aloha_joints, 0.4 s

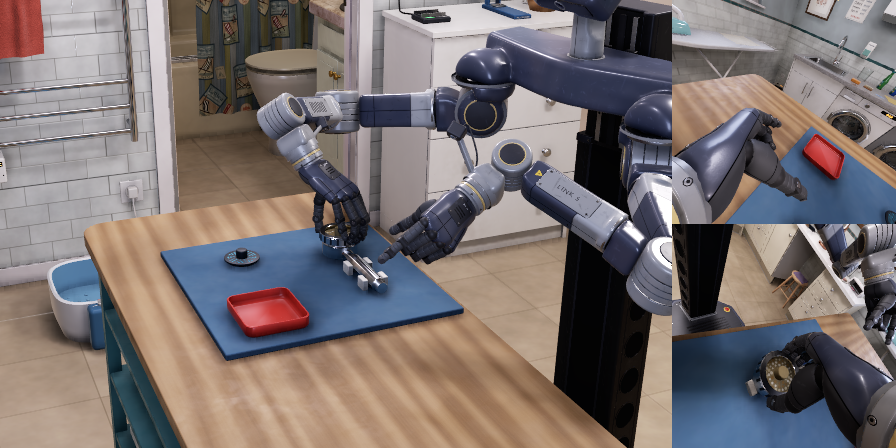R joints 47 85 -75 77 119 -98 -78, 461 -190 61, 0 0 -100, -40 92 0, 69, tips 14 7 125, 21 91 125, 4 91 125, -12 86 122, -27 84 111. L joints 38 76 -73 116 27 -82 129, 555 70 151, 54 -61 -57, -75 -66 0, 72, tips 15 12 123, 15 -106 124, 6 -44 74, -10 -40 66, -21 -39 60. Torso joints 466. Base. Camera 1536 1210 817, -56 -73 -39, -80 60 1
[0.663, 1.331, -1.280, 2.028, 0.476, -1.436, 2.247, 0.75, 0.015, 0.012, 0.123, 0.015, -0.106, 0.124, 0.006, -0.044, 0.074, -0.010, -0.040, 0.066, -0.021, -0.039, 0.060, 0.821, 1.487, -1.307, 1.340, 2.074, -1.711, -1.364, 0.72, 0.014, 0.007, 0.125, 0.021, 0.091, 0.125, 0.004, 0.091, 0.125, -0.012, 0.086, 0.122, -0.027, 0.084, 0.111, 0.466, 0.000, 0.000, 0.000]

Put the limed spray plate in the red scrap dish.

[0.663, 1.334, -1.276, 2.029, 0.479, -1.439, 2.247, 0.75, 0.015, 0.012, 0.123, 0.016, -0.106, 0.124, 0.006, -0.043, 0.074, -0.010, -0.040, 0.067, -0.021, -0.039, 0.060, 0.548, 1.718, -1.631, 1.096, 2.248, -1.978, -2.164, 0.56, 0.015, 0.037, 0.121, 0.021, 0.069, 0.125, 0.004, 0.081, 0.124, -0.012, 0.085, 0.122, -0.027, 0.088, 0.109, 0.465, 0.000, 0.000, 0.000]
